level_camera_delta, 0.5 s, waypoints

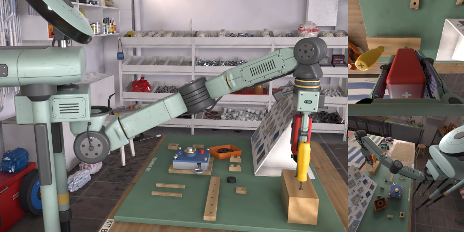R 345 312 1001, -2 100 3, 16 -3 99, 42. Base. Camera 502, 0 23 97, 100 1 0

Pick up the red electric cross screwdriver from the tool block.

R498448499500500500490 B500500500
